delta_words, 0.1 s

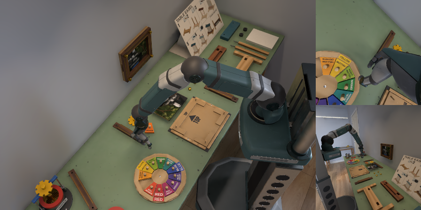R -100 1342 750, 46 80 -39, -60 60 52, 17, tips 19 20 123, 18 61 108, 6 44 74. Base. Camera 1424, -3 80 60, 100 3 0

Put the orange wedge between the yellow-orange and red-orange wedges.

R right 4 down 1 away 65 cw 19 open 3t499497500i500500500m500500500 B500500500
